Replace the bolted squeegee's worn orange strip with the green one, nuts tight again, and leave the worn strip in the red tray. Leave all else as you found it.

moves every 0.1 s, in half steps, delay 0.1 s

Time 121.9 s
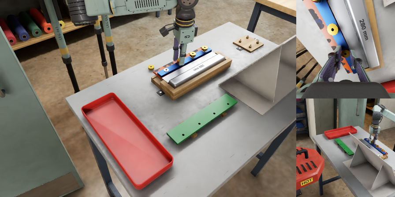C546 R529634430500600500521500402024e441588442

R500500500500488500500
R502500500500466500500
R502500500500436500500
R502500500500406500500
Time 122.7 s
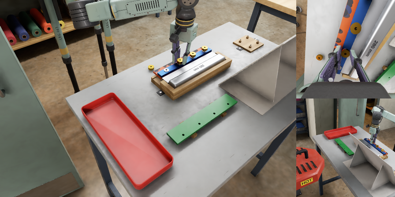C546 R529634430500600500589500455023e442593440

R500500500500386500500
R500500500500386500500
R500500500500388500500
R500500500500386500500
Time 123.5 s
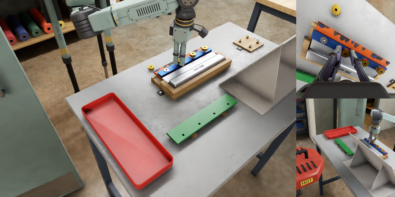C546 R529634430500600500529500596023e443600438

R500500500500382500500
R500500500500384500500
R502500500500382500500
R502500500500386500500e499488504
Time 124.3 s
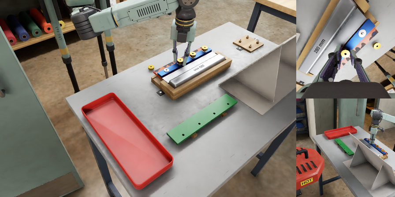C546 R529633430500600500401500512023e444601438

R502500500500386500500
R502500500500382500500
R502500502500382500500
R502500502500386500500
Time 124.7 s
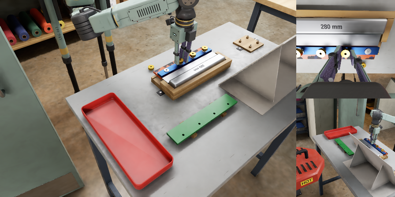C546 R529633430500600500428500430023e444601437

R502500502500410500500
R500500502500458500500
R500500502500488500500
hold
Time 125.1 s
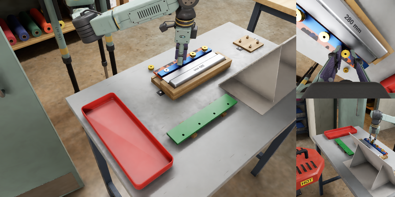C546 R529633430500600500482500402023e445603437

hold
R500500502500502500510
R500500502500502500509
hold
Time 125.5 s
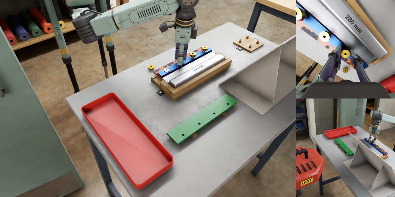C546 R529633430500600500483500402024e445603437

hold
hold
hold
R500500500500512500500
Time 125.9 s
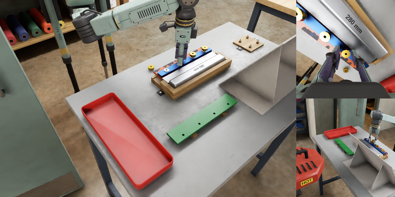C546 R529633430500600500482500402033e445603437

R500500500500534500500
R500500498500564500500
R500500498500594500500
R500500500500610500500
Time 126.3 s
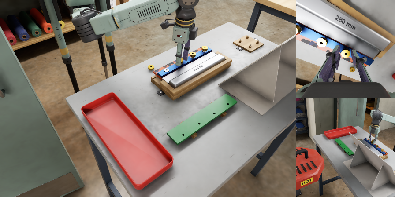C546 R529633430500600500449500414033e444603437

R500498502500616500500
R500498500500618500500
R500500500502618500500
R500500500500618500500
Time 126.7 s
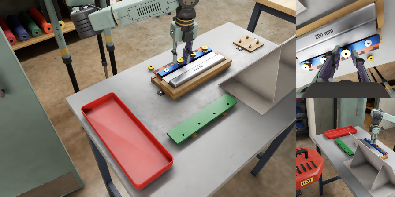C546 R529633430500600500401500485033e444599438

R500500500500614500500
R500500500500616498500
R500500500500616500500
R500500500500618500500e495476509
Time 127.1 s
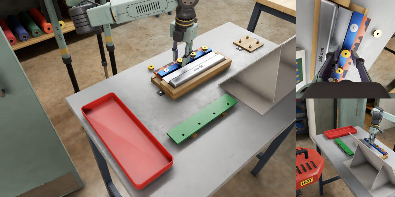C546 R529633430500600500425500566033e442596439

R502500500500618500500
R500498500500616500500
R500500500500614500500
R500500500500616500500e496498501
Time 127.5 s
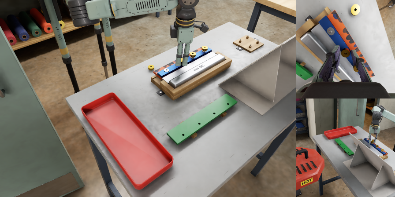C546 R529633430500600500505500600033e442591441

R500500500500616500500
R500500500500618500500e498504498
R500498500500616500500
R500500500500618500500e498496502
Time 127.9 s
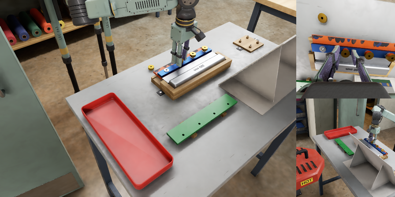C546 R529633430500600500580500560033e442590441

R500500500500618500500e499508496
R500500500500618500500
R500500500500616500500e500500500
R500500500500616500500e500500500
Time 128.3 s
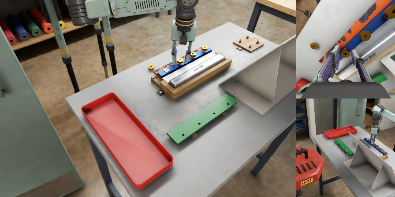C546 R529633430500600500597500476033e441590441

R500502500500618500500
R500500500500616500500
R500498500500618500500
R500500500500592500500
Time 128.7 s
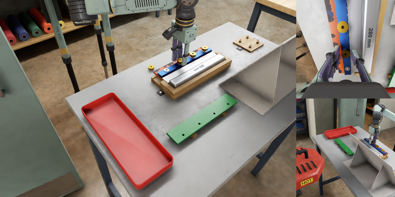C546 R529633430500600500543500410033e441588443

R500500500500542500500
R500500500500510500500
hold
hold
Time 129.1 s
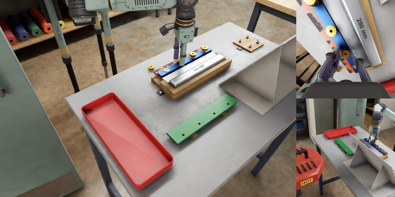C546 R529633430500600500514500401033e441585444

R500500500500500500482
hold
hold
hold
hold
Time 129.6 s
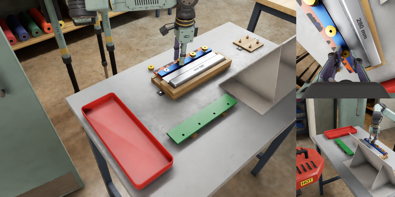C546 R529633430500600500513500401024e441585444

hold
hold
hold
R500500500500486500500
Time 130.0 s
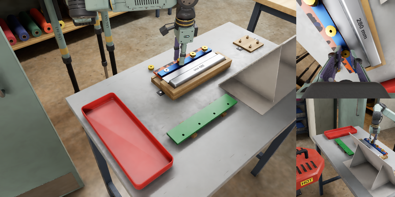C546 R529633430500600500513500401024e441585444

R500500500500464500500
R500500500500436500500
R500500500500408500500
R500500500500390500500
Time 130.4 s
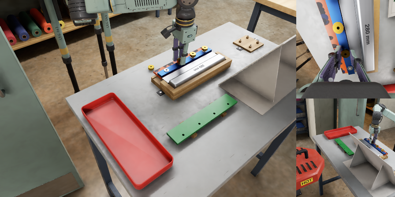C546 R529633430500600500548500412023e441587443

R500500500500384500500e506530485
R500500500500382500500
R500500500500384500500
R500500500500386500500
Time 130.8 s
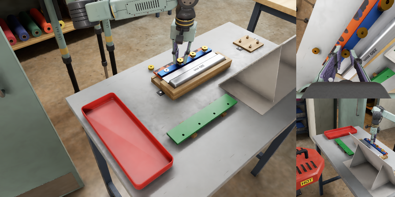C546 R529633430500600500598500480023e442592440

R500500500500382500500
R500500498500382500500
R502500498500382500500
R502500500500386500500
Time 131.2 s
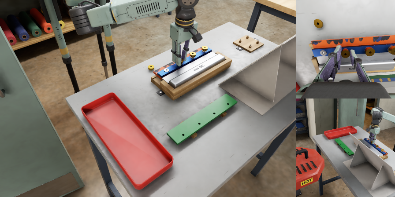C546 R529633430500600500577500563023e442596439

R502500500500384498500
R502500500500382498500
R502500500500384498500
R502500500500384498500
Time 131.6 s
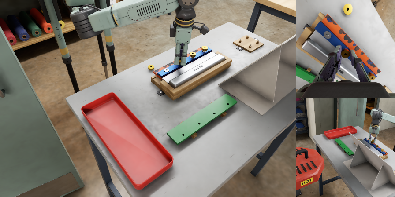C546 R529633430500600500501500600023e443600438

R502500500500384498500e500496500
R502500500500382500500
R502500502500384500500
R502500502500384498500e502506498
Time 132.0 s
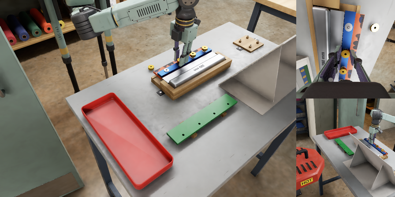C546 R529633430500600500424500565023e444601438

R502500502500380498500e496488503
R502500502500382500500
R502500502500382500500
R502500502500384500500
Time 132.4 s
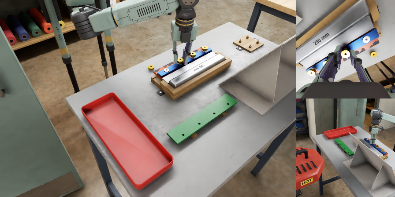C546 R529633429500600500402500481023e444600438

R500500502500384500500e496490503
R500500502500382500500
R500500502500384500500
R500500502500408500500
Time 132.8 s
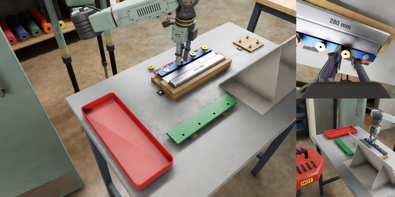C546 R529633430500600500452500412023e444600438

R500500502500458500500
hold
hold
R500500502500500500510
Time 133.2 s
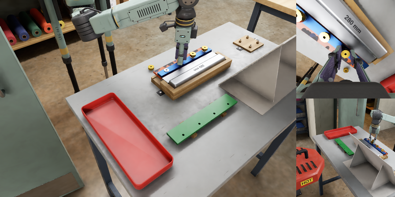C546 R529633430500600500481500402023e444602437

R500500502500500500509
hold
hold
R498500498500504500500
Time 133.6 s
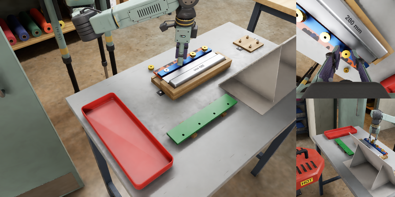C546 R529633430500600500481500402033e444602437

R500500498500524500500
R500500500500550500500
R500500500500578500500
R500500500500602500500
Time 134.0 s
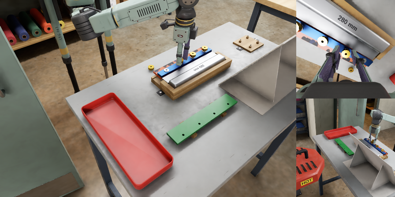C546 R529633430500600500456500410033e444601437

R500500500502616500500
R500500500502616500500
R500498498500618500500
R500498500500616500500
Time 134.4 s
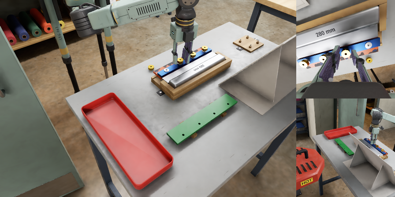C546 R529633430500600500403500475033e443598438

R500500500500616500500
R500500500500618500500
R500500500500616500500e493474509
R500500500500616500500
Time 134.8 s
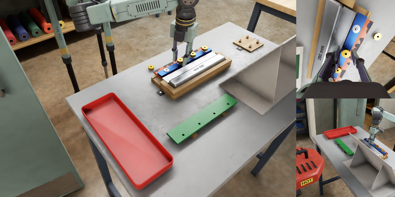C546 R529633430500600500420500559033e442594440

R500500500500616500500
R500500500500616500500e497492505
R500500500500616498500e498500500
R500500500500618498500e498498500
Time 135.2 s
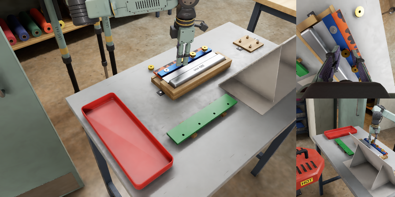C546 R529633430500600500494500600033e442590441

R500498500500616500500e500504498
R500498500500614500500
R500502500500618500500e500504498
R500500500500618500500
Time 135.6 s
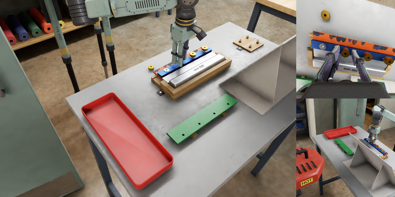C546 R529633430500600500574500567033e441590442

R500500500500614500500e500496502
R500498500500618500500e502506498
R500500500500618500500
R500502500500616500500e500500500
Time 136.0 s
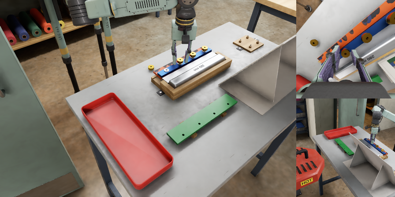C546 R529633430500600500599500485033e442590441

R500500502500614500500e500504498
R500500500500618500500
R500500498500616500500
R500500500500608500500
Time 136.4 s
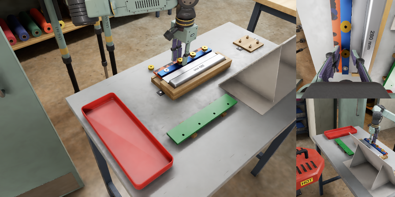C546 R529633430500600500553500415033e441589442

R500500500500570500500
hold
hold
R500500500500500500500
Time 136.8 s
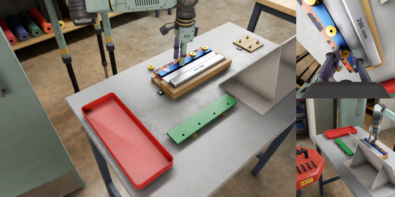C546 R529633430500600500513500401033e441586443

hold
hold
R500500500500500500482
hold
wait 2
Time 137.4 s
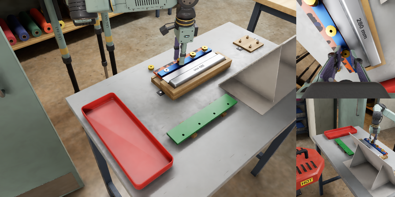C546 R529633430500600500513500401025e441586443

hold
hold
hold
hold
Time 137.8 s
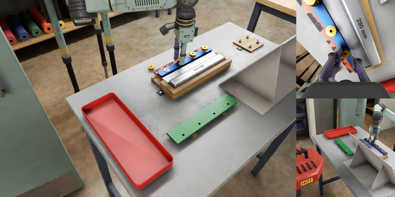C546 R529633430500600500513500401024e441586443

R500500500502496500500
R500500500502476500500
R500500500500452500500
R500500500500422500500
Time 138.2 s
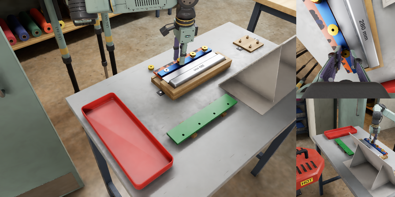C546 R529633430500600500526500403024e441587443

R500500500500396500500
R500500500500386500500
R500500500500384500500
R500500500500382500500
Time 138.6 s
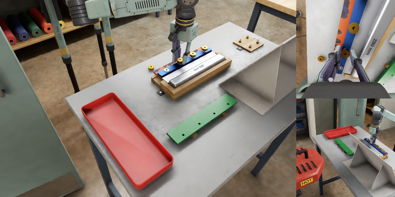C546 R529633430500600500586500450024e441591441

R500500500500384500500
R500500500500384500500
R500500500500382500500
R502500500500384500500e507524493
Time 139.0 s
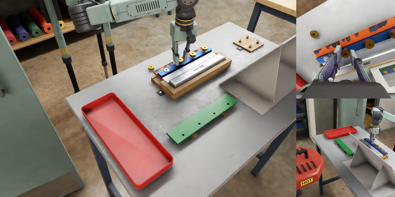C546 R529633430500600500594500534024e442595439

R502500500500382500500
R502500500500384500500
R502500500500382500500
R502500500500382500500
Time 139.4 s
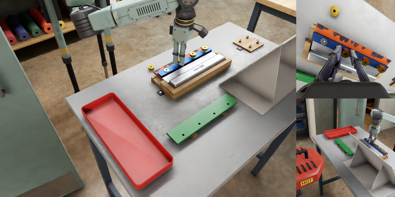C546 R529633430500600500533500595024e443599438

R502500500500384498500e500502498
R502500500500384498500e496494501
R502500500500384500500
R502500500500382500500
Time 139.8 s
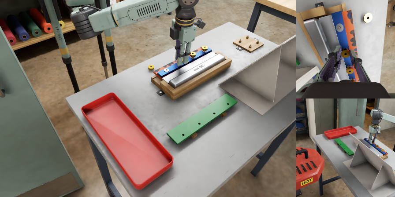C546 R529633430500600500448500586024e444600438

R502500502500382500500e500498500
R502500502500384500500e496490503
R502500502502382500500
R502500502502382500500
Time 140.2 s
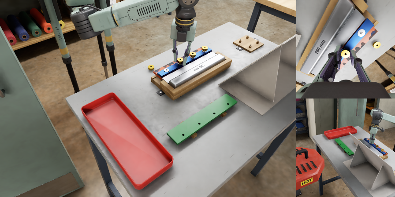C546 R529633430500600500401500515024e444600438

R500500502500382500500e500506498
R500500502500384500500e496490503
R500500502500384500500
R500500502500384500500
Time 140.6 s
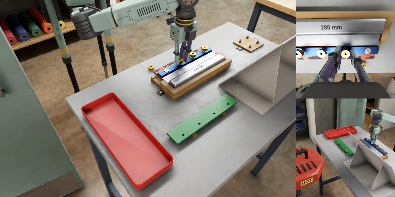C546 R529633430500600500427500432024e444600438

R500500502500392500500
R500500502500434500500
R500500502500474500500
hold
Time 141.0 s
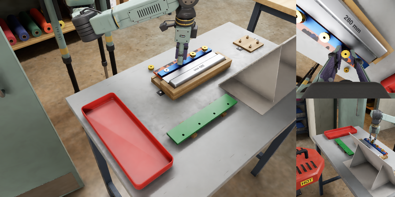C546 R529633430500600500481500402024e444602437

hold
R500500500500502500510
R500500500500502500509
hold
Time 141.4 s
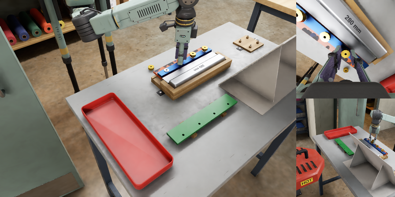C546 R529633430500600500481500402027e444602437

R500500500500500500500
R500500500500504500500
R500500500500524500500
R500500500500548500500
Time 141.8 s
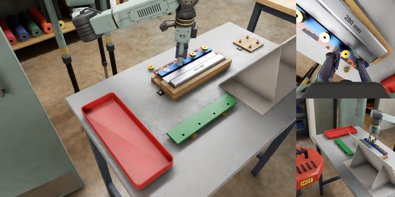C546 R529633430500600500478500403033e444602437

R498500500500580500500
R498500500500604500500
R500500500502614500500
R500500500502616500500
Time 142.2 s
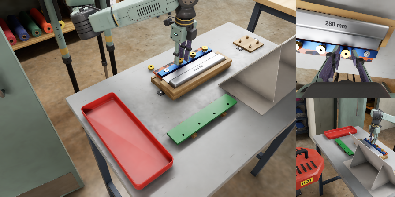C546 R529633430500600500423500436033e444600438

R500500500500616500500
R500498500500618500500
R500500500500614500500
R500500500500616500500
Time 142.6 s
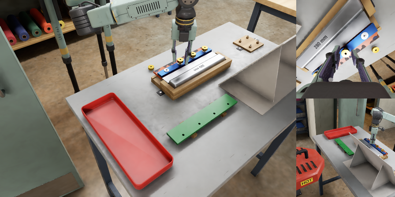C546 R529633430500600500402500518033e443597439

R500500500500618500500
R500500500500616500500
R500500500500618500500e494474511
R500500500500616500500
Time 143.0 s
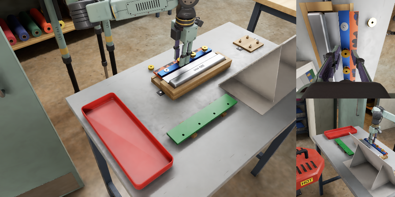C546 R529633430500600500452500588033e442593440

R500498500500616498500e498496500
R500498500500616498500
R500500500500616500500e500500500
R500500500500616500500e502502500
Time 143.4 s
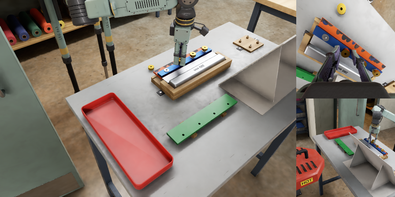C546 R529633430500600500538500593033e441590441

R502500500500616500500
R500500498500618500500e500500500
R500500500500616500500e500504498
R500502500500614500500e498500500
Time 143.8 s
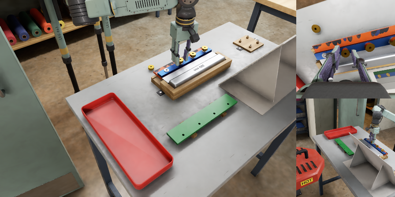C546 R529633430500600500596500529033e442590442

R500500500500616500500e500504498
R500498502500616500500
R500500500500616500500e500502500
R500500500500616500500e500504498
